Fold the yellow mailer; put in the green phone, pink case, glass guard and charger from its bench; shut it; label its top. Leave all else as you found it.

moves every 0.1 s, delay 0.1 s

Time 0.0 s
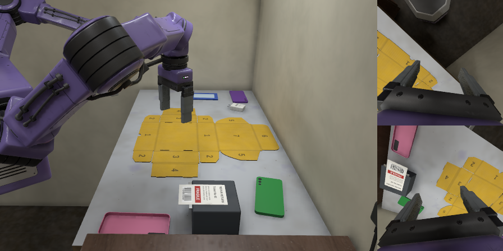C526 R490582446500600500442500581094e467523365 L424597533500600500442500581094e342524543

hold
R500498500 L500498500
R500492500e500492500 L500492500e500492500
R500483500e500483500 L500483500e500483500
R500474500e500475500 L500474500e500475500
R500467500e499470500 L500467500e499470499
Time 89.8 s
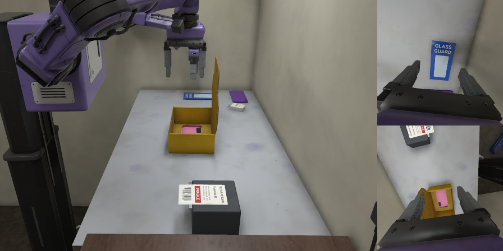C526 R497556460500600499400500502081e459507386 L507608622500600500506500600094e425537625

R502490496501500500500
hold
hold
hold
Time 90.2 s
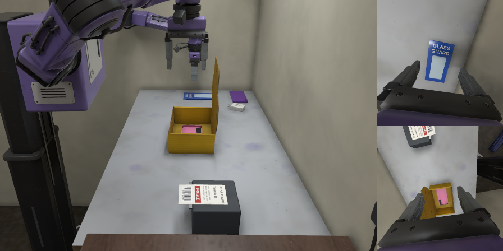C526 R498553459500600500400500502081e458507385 L507609623500600500503500600094e425537625

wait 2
L508516499
L516532498500501500500
L522545497
L523548497
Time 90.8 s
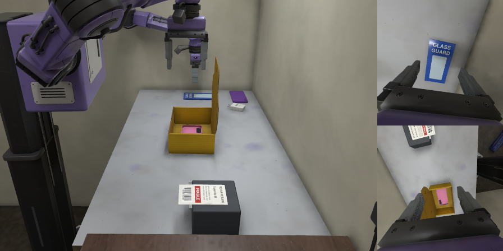C526 R497553459500600500400500502081e458506385 L509613623499600500503500600094e428537624

L518544498500501499500
L512537498
L507529499e513512495
L503524499
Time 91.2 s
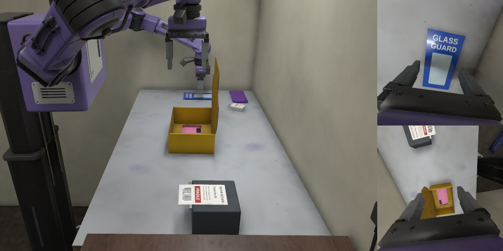C526 R498553459500600500400500502081e458506385 L515627622499600500504500600094e438539620

L501517500
hold
L500504500
hold
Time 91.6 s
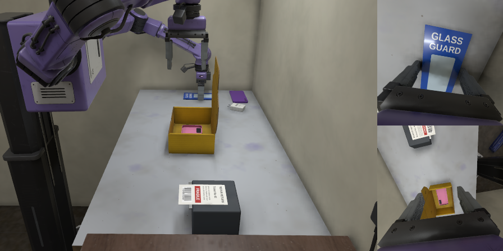C526 R498553459500600500400500502081e458506385 L516634622500600500504500600094e440542619

hold
L500500500500500500497
hold
L500500500500500500497
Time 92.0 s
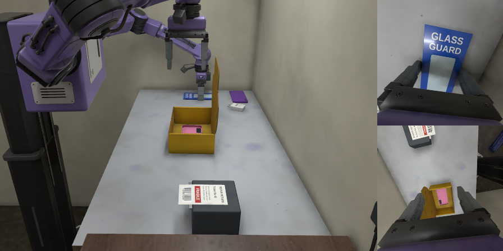C526 R498553459500600500400500502081e458506385 L516634622500600500504500600091e440542619

hold
L500500499500500500497
hold
hold
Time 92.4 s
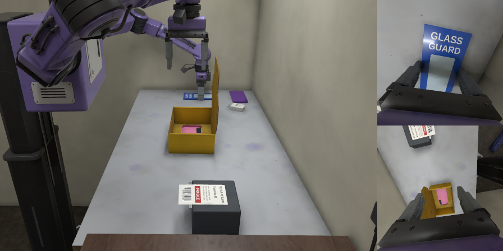C526 R497553459500600500400500502081e458506385 L516634622500600500504500600087e441542619

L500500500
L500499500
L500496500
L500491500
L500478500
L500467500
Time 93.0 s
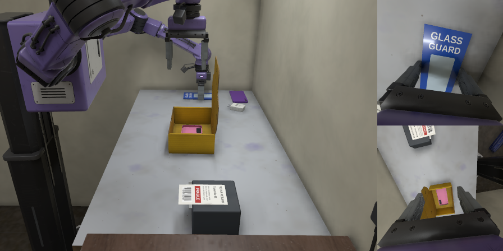C526 R498553459500600500400500502081e458507385 L516633622500600500504500600087e440542619

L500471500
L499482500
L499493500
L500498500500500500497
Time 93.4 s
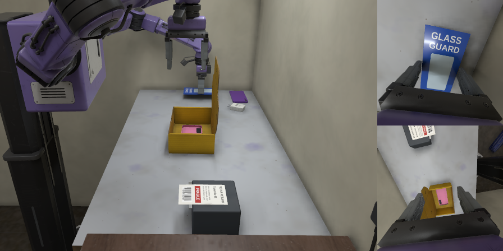C526 R497553458500600500400500502081e458506385 L516625622500600500504500600086e438539620

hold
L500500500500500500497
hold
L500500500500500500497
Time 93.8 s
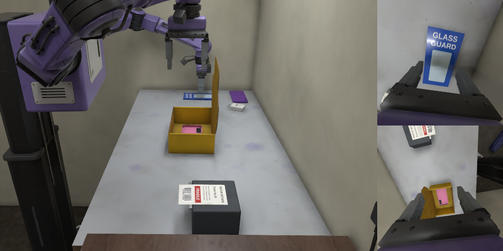C526 R498553459500600500400500502081e458506385 L516624622500600500504500600080e438538620

L500500500
L500500500500500500518
hold
hold
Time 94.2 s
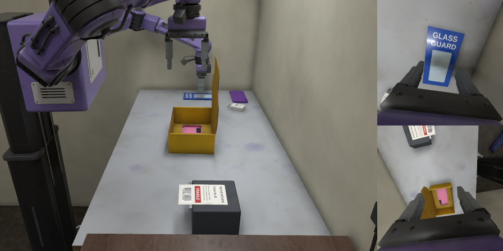C526 R498553459500600500400500502081e458506385 L516624622500600500504500600093e438538620

hold
L500502500
L500510499
L500518499
L500522499
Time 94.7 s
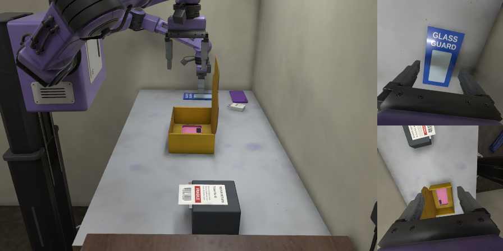C526 R497553459500600500400500502081e458506385 L516625622500600500504500600094e438539620

L500522499
L500517500
L500512500
L500507500
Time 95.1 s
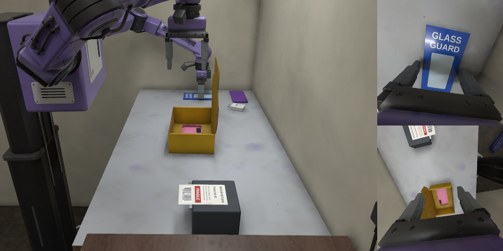C526 R498553459500600500400500502081e458506385 L516632622500600500504500600094e440541619

hold
L500502500
hold
hold
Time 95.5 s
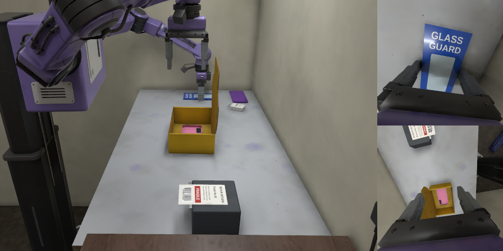C526 R498553459500600500400500502081e458506385 L516634622500600500504500600094e441541619

L500500500500500500497
hold
L500500499500500500497
hold
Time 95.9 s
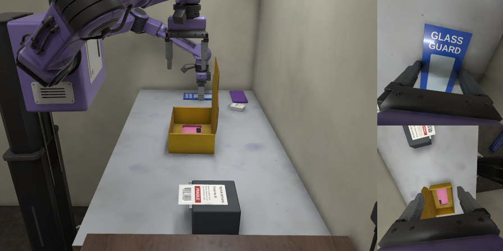C526 R497553459500600500400500502081e458506385 L516634622500600500504500600091e441541619

L500500500500500500497
hold
hold
hold
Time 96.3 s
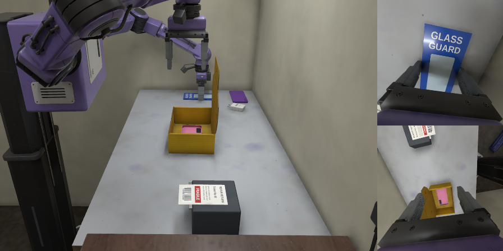C526 R497553459500600500400500502081e458506385 L516634622500600500504500600087e441541619

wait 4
L500496500
L500490500
L500477499
L500467499
L499471499
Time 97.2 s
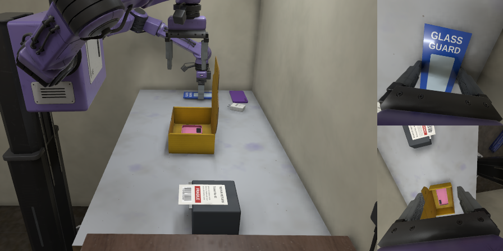C526 R498553459500600500400500502081e458507385 L516631622500600500504500600087e440540619

L499482500
hold
hold
hold
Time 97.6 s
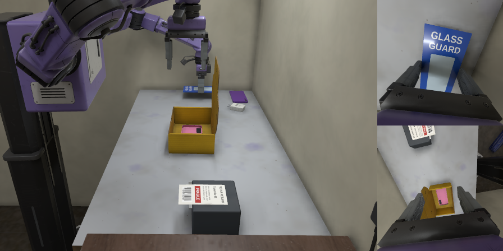C526 R497553458500600500400500502081e458506385 L516624622500600500504500600087e438538620

hold
L496489486501508500500
L493479473501516500500e488496505
L490471463500523500500e484494506
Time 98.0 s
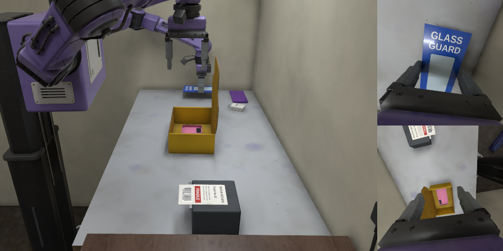C526 R498553459500600500400500502081e458506385 L516623621500600500506500600087e437537620

L488469460500525500500e484496506
L489472462500526500500
L490478465500526500500
L492485471500527500500
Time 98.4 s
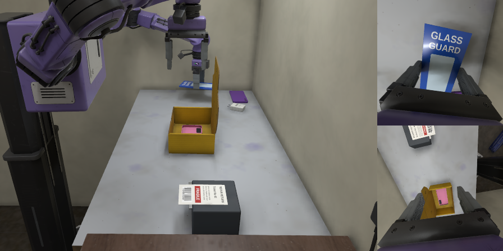C526 R497553458500600500400500502081e458506385 L512614609500600500531500595087e432536623

L493491475500527501500
L494495478500527501500
L494497480500526501500
L494498480500526500500
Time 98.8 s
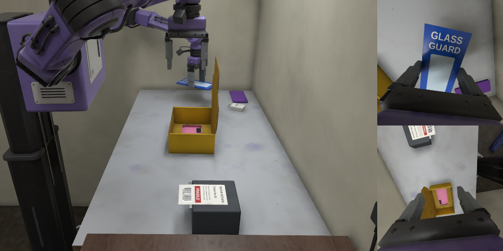C526 R497553459500600500400500502081e458506385 L509610601500600500557499582087e431535623

L494498480499526500500
L494498480499527500500
L494498480500527500500
L495498480500526500500
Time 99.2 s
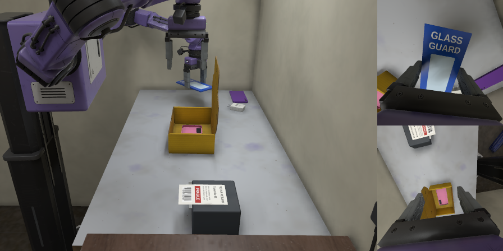C526 R497553459500600500400500502081e458506385 L507610594500600500579500562087e431535623

L495498480500526500500
L495498477500525500500e504503499
L495498473500523500500
L495498465500521500500
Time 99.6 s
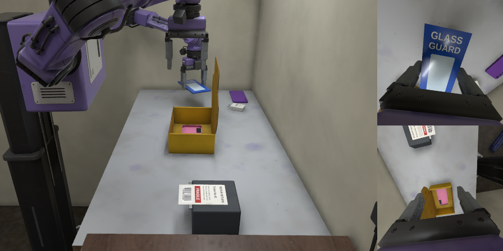C526 R498553459500600500400500502081e458506385 L505609587500600500594500534087e432535623

L496498458500518500500
L498498449500515500500
L498499442500512500500
L499499435500509500500
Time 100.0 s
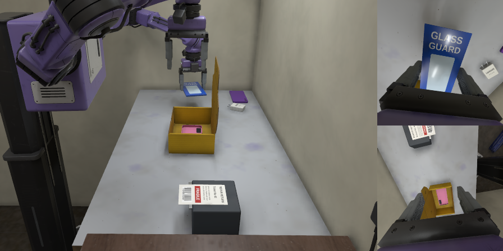C526 R497553459500600500400500502081e458506385 L504609574500600500599500514087e439533619

L499499429499507500500e541489474
L499499426499506500500e544491469
L499499423499505500500e546491463
L499499423500505500500e546492459
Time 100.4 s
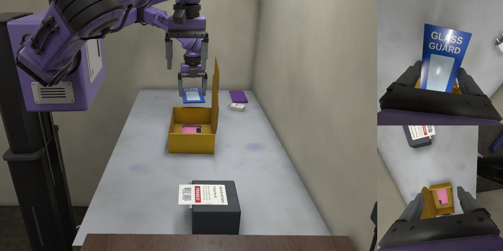C526 R498553459500600500400500502081e458507385 L503608551500600500600500506087e452529610

L499498423500505500500e545493454
L499498422499504500500e542495451
L500501425499504500500e539496447
L499512435499504500500e533504452
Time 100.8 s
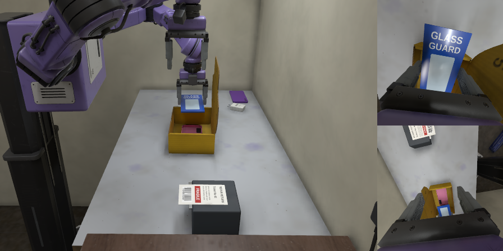C526 R498553459500600500400500502081e458506385 L503608530500600501600500502087e462527599

L500525449e527512458
L500541468499502500500e519522472
L500551485e513530483
L500548495
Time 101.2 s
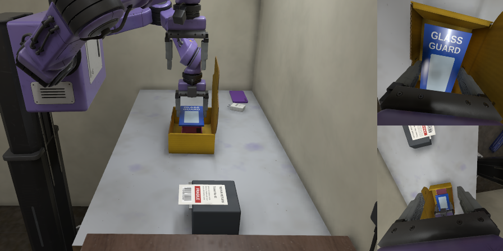C526 R497553458500600500400500502081e458506385 L502614512500600501600500498087e472530584

L500537500500500499507
L501522501
hold
hold
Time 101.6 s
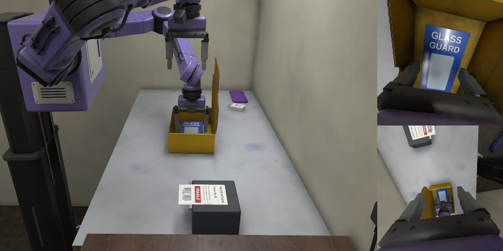C526 R498553459500600500400500502081e458506385 L502627511500600500600500498094e474537581

L500497501
L500478501
L500458502e494478508
L500447508499498500500e489472515
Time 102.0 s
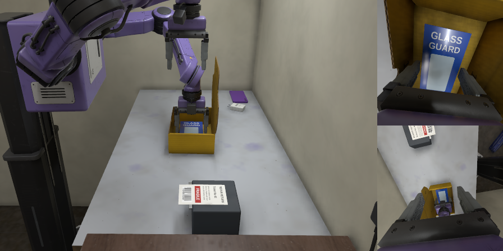C526 R498553459500600500400500502081e458506385 L502626511500600500600500498094e474537582

L499449517499496500500e484473523
L499463535499491500500e478480533
L500478550498487499500e471489543
L501490563498484499500e464497550
